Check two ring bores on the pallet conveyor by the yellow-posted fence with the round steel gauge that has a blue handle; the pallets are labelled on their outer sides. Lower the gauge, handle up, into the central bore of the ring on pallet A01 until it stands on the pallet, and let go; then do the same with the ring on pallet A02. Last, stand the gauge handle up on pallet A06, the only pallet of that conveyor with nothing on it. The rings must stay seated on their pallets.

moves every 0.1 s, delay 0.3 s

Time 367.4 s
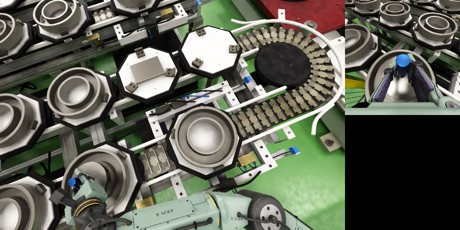C571 R421632245437564544557499582021e547619226

R502496498e501499500
Re501498500
hold
hold
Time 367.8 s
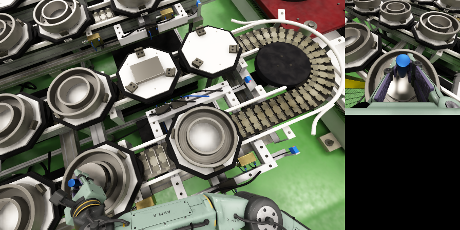C571 R421634245437564544557499582021e546620225

hold
hold
R502494498
R503493498
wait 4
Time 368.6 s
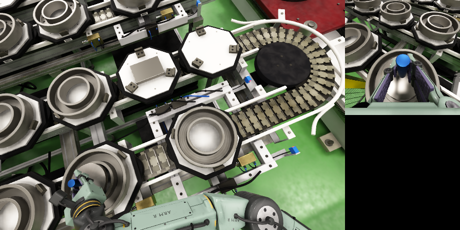C571 R421633244437564544557499582020e546620225

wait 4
R504495498501500502500
R506495498503500504500
R507497498503500504500
R505498498502500503500
R503499497
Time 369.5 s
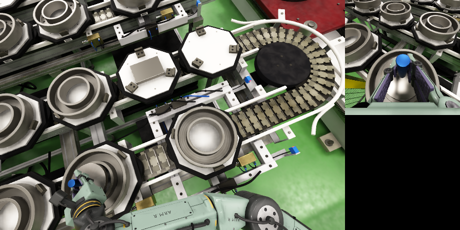C571 R421633244437563544557499582020e546620226

R502500498
R503501498500500499500
R503500498499500498500
R501500499498500497500
